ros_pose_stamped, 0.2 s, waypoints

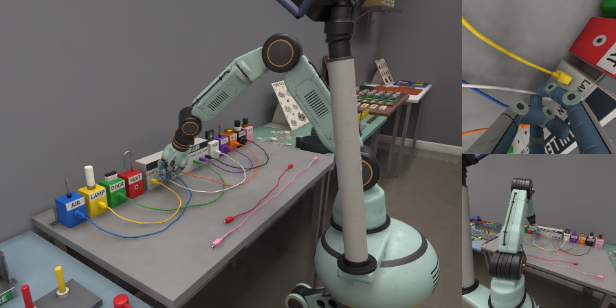R 556 153 863, 47 0 -88, 88 0 47, 13, tips 0 28 100, 8 -1 145, -8 -1 145. Base. Camera -253 933 1354, 53 -77 -34, -82 -57 1
pose: {position: {x: 0.5563, y: 0.1531, z: 0.8629}, orientation: {x: 0.686, y: 0.687, z: 0.172, w: 0.169}}
gripper: {position: 0.0131}
thumb: {thumb_x: 0.0000, thumb_y: 0.0280, thumb_z: 0.1002}
index: {index_x: 0.0077, index_y: -0.0009, index_z: 0.1454}
middle: {middle_x: -0.0079, middle_y: -0.0009, middle_z: 0.1453}
base: {forward: 0.0000, left: 0.0000, turn_left: 0.000}

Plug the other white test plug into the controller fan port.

pose: {position: {x: 0.5671, y: 0.1524, z: 0.8637}, orientation: {x: 0.686, y: 0.686, z: 0.174, w: 0.170}}
gripper: {position: 0.0128}
thumb: {thumb_x: 0.0000, thumb_y: 0.0280, thumb_z: 0.1001}
index: {index_x: -0.0075, index_y: 0.0020, index_z: 0.1388}
middle: {middle_x: 0.0071, middle_y: 0.0019, middle_z: 0.1387}
